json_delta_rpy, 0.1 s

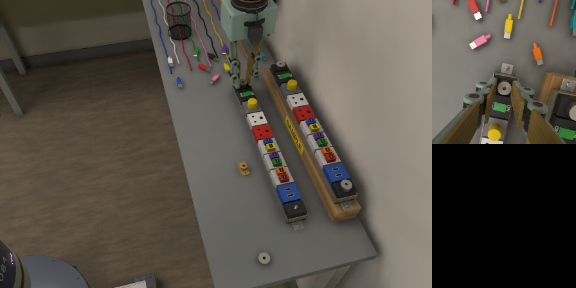R 825 335 62, 0 0 -100, 100 7 0, 28. Base. Camera 532 -459 817, 16 60 -78, 97 -25 1

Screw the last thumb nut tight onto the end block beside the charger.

{"arm": {"position": {"x": -0.1, "y": 0.0, "z": 6.8}}}
